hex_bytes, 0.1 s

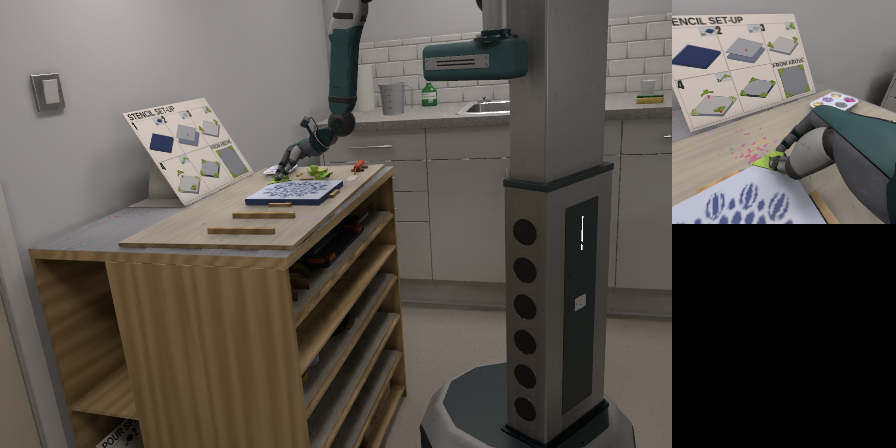R -191 327 1668, -64 70 -31, -42 2 91, 1, tips 16 35 124, 16 58 126, 7 45 62. Base. Camera 1227, -3 28 96, 100 9 0

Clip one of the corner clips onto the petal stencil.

800800800800800800FFF800800800800800800800800800800800800
